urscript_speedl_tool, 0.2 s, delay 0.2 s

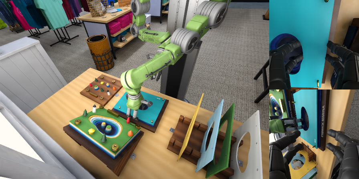R 69 500 590, -37 64 -67, 32 76 56, 61, tips 19 -38 147, 18 38 147, -18 38 147, -18 -38 147. L -43 577 382, 0 100 1, -48 1 -88, 54, tips 18 34 146, 18 -36 146, -18 -32 146, -18 34 146. Base. Camera 622, -7 71 70, 100 10 0

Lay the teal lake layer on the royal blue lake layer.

speedl(in_tool([0.000, 0.000, 0.000, 0.00, 0.00, 0.00]), a=5) # right
rq_move(131) # right
set_thumb([0.000, 0.000, 0.000]) # right
set_index([0.000, 0.000, 0.000]) # right
set_middle([0.000, 0.000, 0.000]) # right
set_ring([0.000, 0.000, 0.000]) # right
speedl(in_tool([0.000, 0.000, 0.000, 0.00, 0.00, 0.00]), a=5) # left
rq_move(137) # left
set_thumb([0.000, 0.007, 0.001]) # left
set_index([0.000, -0.008, 0.000]) # left
set_middle([0.000, -0.009, 0.002]) # left
set_ring([0.000, 0.007, 0.002]) # left
set_base([0.000, 0.000, 0.00])
